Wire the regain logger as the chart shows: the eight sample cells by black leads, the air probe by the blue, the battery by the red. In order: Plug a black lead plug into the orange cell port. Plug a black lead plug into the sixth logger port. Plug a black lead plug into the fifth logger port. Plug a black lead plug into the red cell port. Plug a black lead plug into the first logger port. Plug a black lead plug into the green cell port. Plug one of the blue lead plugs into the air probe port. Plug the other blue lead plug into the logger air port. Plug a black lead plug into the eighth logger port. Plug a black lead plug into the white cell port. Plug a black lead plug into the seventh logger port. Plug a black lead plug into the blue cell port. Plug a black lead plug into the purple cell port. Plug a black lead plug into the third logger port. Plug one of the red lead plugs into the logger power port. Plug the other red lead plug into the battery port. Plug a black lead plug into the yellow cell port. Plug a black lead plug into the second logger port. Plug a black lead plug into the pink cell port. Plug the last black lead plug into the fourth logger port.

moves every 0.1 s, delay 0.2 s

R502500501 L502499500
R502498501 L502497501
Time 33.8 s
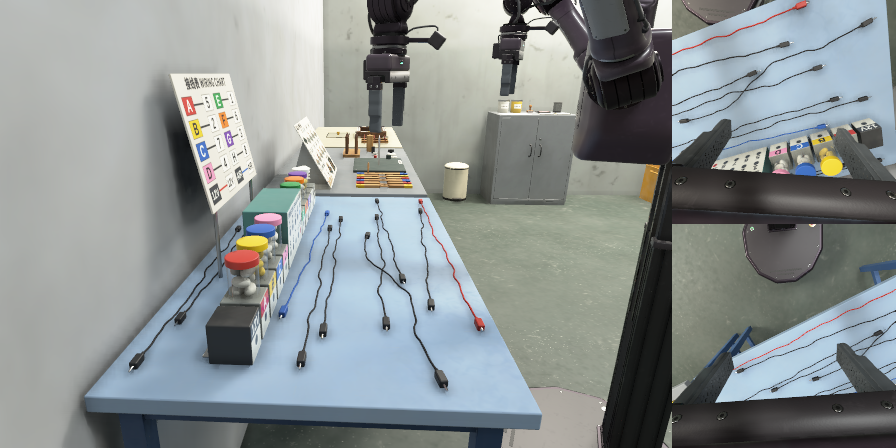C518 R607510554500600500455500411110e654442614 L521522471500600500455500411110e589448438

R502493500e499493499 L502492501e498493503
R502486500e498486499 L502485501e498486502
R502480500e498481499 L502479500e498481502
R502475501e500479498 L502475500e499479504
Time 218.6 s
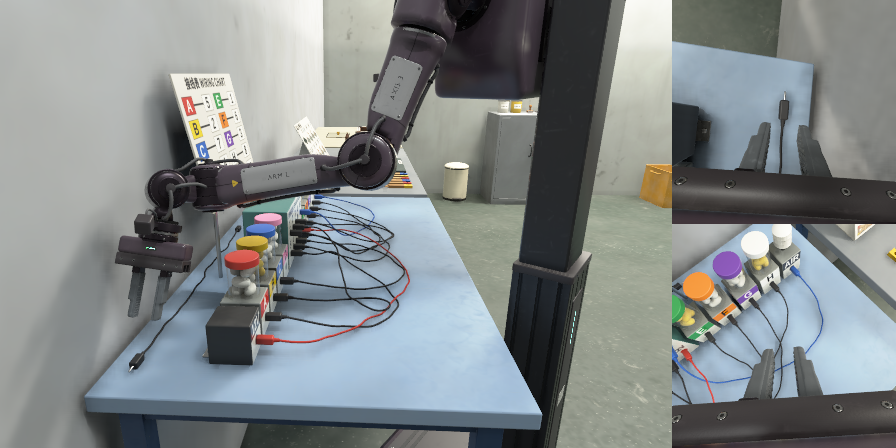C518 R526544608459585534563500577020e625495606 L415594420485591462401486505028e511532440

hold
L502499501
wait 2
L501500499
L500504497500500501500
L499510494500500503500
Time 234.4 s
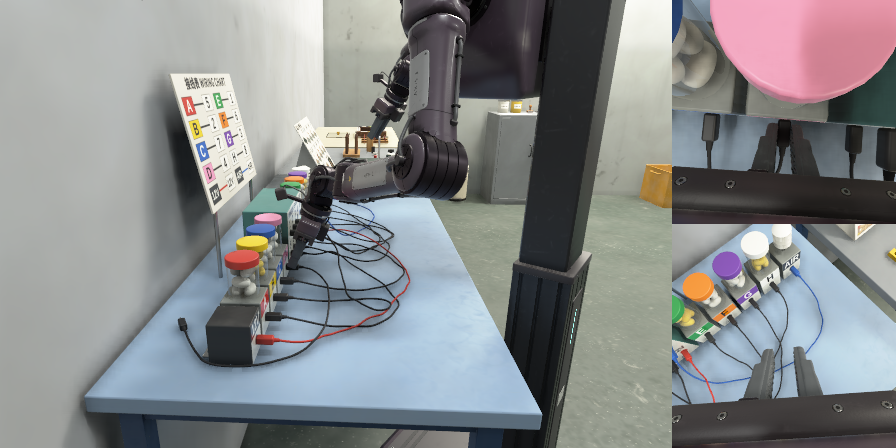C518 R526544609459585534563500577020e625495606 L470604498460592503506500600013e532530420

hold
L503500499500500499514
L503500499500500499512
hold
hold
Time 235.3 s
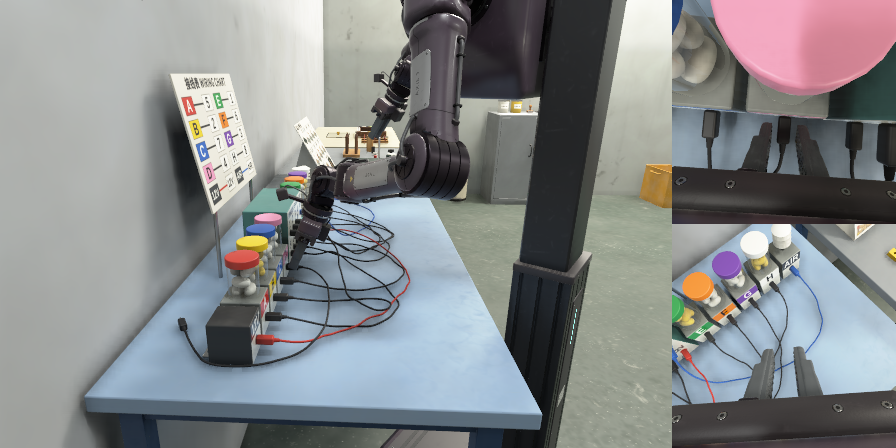C518 R526544609459585534563500577020e625495606 L471604498461592503506500600025e533530420

L506487499500500500507e498498496
L509478500500502502500e490493489
L509471500500504504500
L508469502501507507500
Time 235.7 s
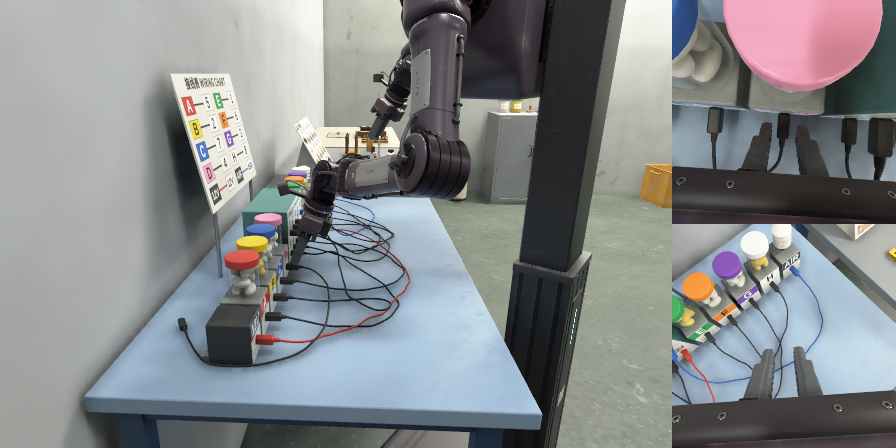C518 R526544609459585534563500577020e625495606 L473598498460592503508500600025e531529417

L505468504502510509500
L504469506502512510500
L504470507503513511500e456476493
L502470505504513512500e464478496
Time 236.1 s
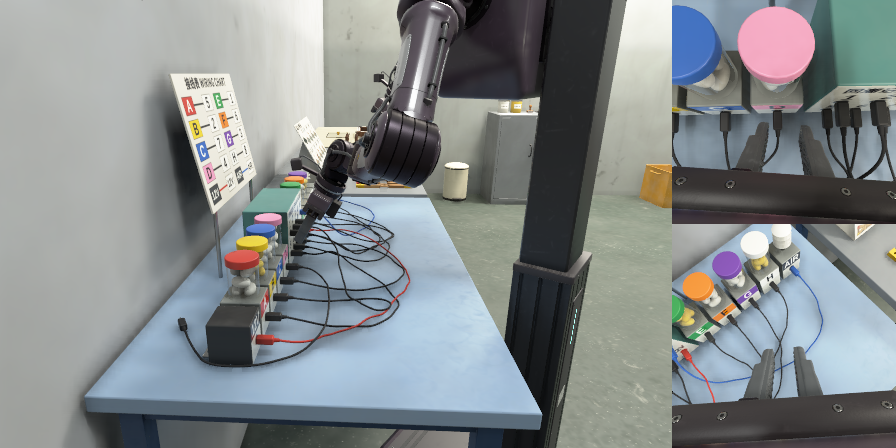C518 R526544609459585534563500577020e625495606 L476584500450586512522499598032e514519409

L501471503504513511500e475479494
L497475498504513510500e484473485
L493478493504513508500e486461477
L487483486504514505500
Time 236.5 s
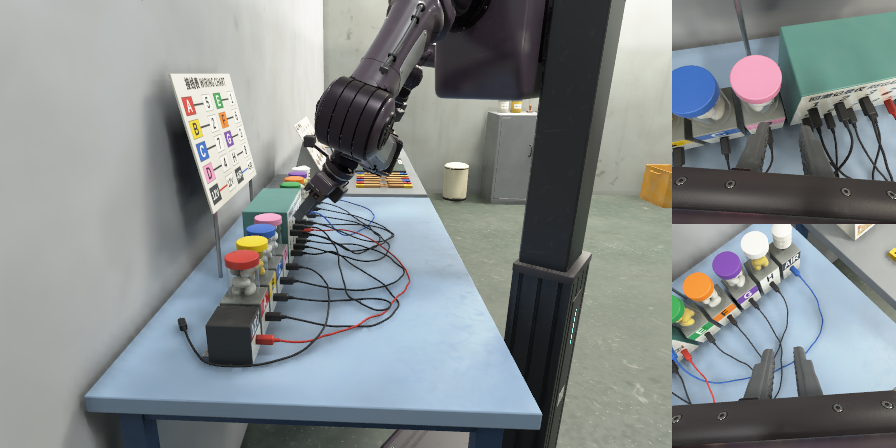C518 R526544609459585534563500577020e625495606 L475572502440575528541499591032e502508404

L481488480503514503500
L476494473501514500500
L472497468500514498500
L468499464499514497500
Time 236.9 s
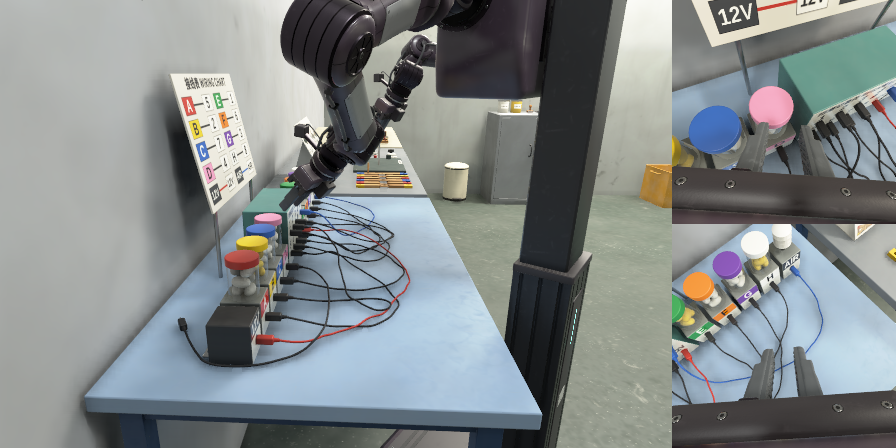C518 R526544608459585534563500577020e625495606 L467566493444570544560498580032e491477396

L467499462499514498500
L467498461499514498500
L467498461499514498500
L466499461499514498500
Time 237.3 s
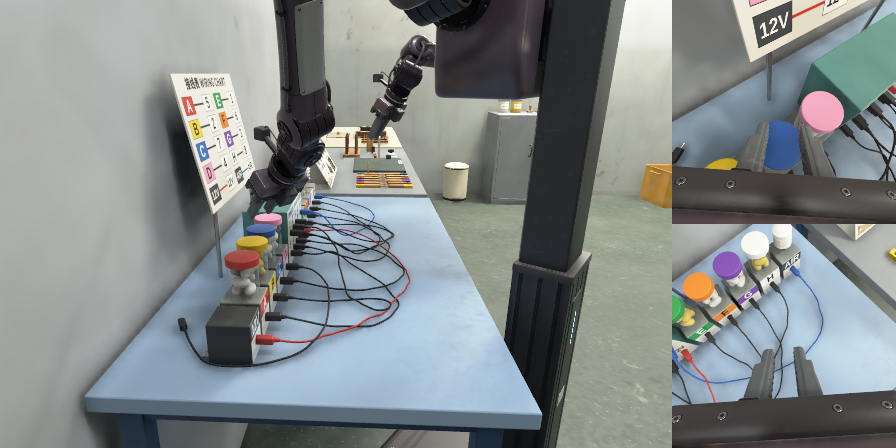C518 R526544609459585534563500577020e625495606 L452566477457573553576496565032e485449401

L467501461499514498500
L470505463498514498500
L474511464497513498500
L479519466497512498500
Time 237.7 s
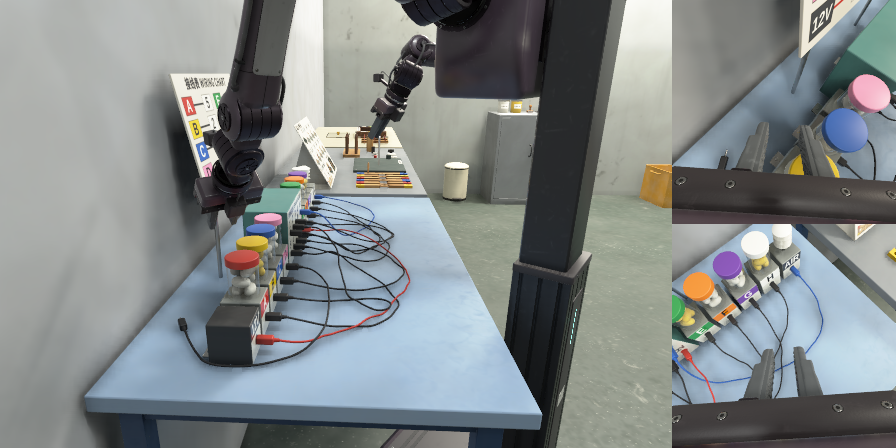C518 R526544608459585534563500577020e625495606 L437567460472575559588495548032e485445403

L482525468497512498500
L487529472496510498500
L490531474495508499500
L492530475495506499500
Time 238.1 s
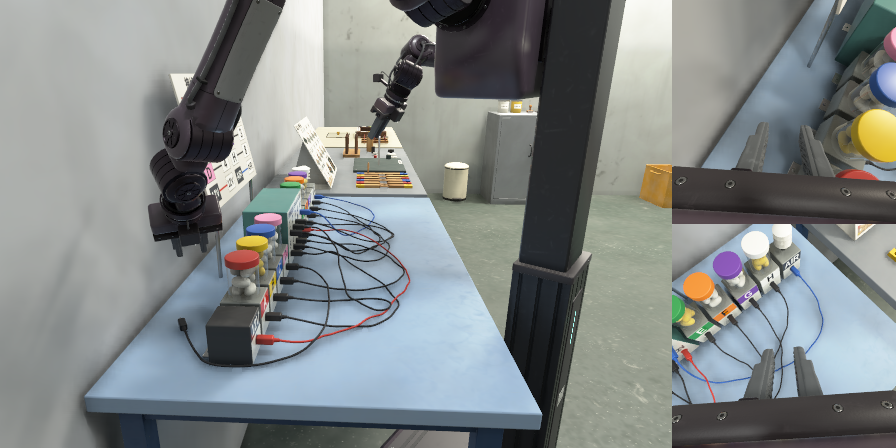C518 R526544608459585534563500577020e625495606 L428578445486579560595494531032e486460399

L495528478496506498500e509553502
L498526483497506498500
L498520489497505499500
L500513494497504499500
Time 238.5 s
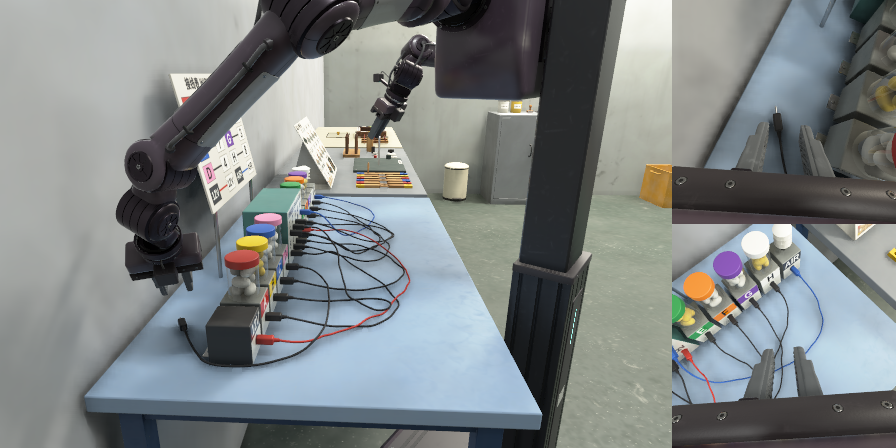C518 R526544608459585534563500577020e625495606 L424591435493582556597493523032e489482399

L500505496498502500500
hold
hold
hold
